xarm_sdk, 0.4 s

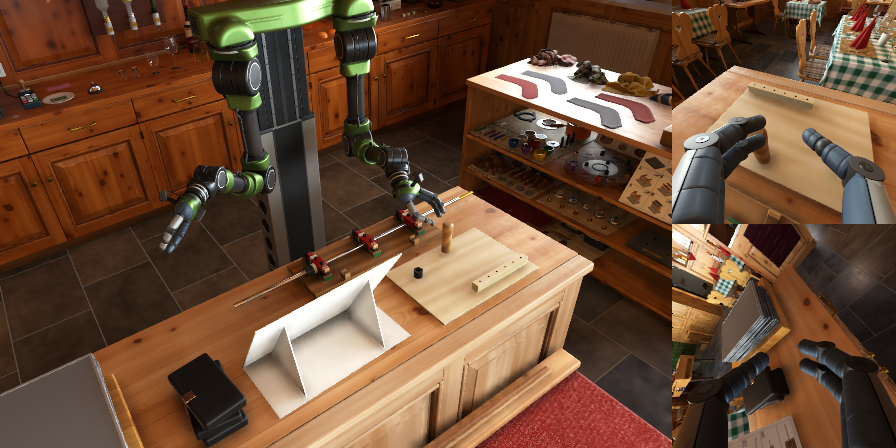R 358 -620 1144, 24 -77 -59, -72 27 -64, 32, tips 0 -25 146, 12 24 147, -12 24 146. L 589 135 1030, 81 30 -51, 31 -95 -6, 40, tips 0 29 146, 12 -28 146, -12 -28 146. Base. Camera 1543 -829 1967, -69 43 -58, 57 82 -6
right.set_servo_cartesian([358.3, -619.8, 1143.7, -132.5, -29.6, -138.6])
right.set_gripper_position(215)
right.move_thumb(0.0, -25.0, 145.6)
right.move_index(11.5, 24.0, 146.7)
right.move_middle(-11.5, 24.0, 146.4)
left.set_servo_cartesian([588.8, 135.2, 1029.9, -173.8, -58.9, 12.9])
left.set_gripper_position(267)
left.move_thumb(0.0, 29.0, 145.7)
left.move_index(11.5, -27.8, 146.3)
left.move_middle(-11.5, -27.6, 146.5)
base.move(0.0, 0.0, 0.0)

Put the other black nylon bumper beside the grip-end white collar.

right.set_servo_cartesian([358.8, -620.1, 1143.6, -132.3, -29.8, -138.8])
right.set_gripper_position(210)
right.move_thumb(0.0, -25.0, 145.8)
right.move_index(11.5, 23.9, 146.8)
right.move_middle(-11.5, 23.8, 146.3)
left.set_servo_cartesian([630.6, 44.1, 953.5, -159.0, -52.8, -13.1])
left.set_gripper_position(263)
left.move_thumb(0.0, 29.0, 145.3)
left.move_index(11.5, -28.0, 146.3)
left.move_middle(-11.5, -27.4, 147.2)
base.move(0.1, 0.1, 0.0)
